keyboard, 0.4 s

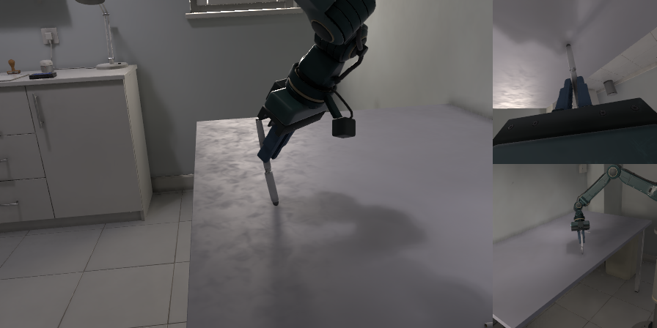R 27 218 652, -43 83 36, -64 0 -76, 11. Camera 311, -2 34 94, 100 5 0

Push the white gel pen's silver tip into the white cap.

> d12 s11 i5 e1 j6 x11
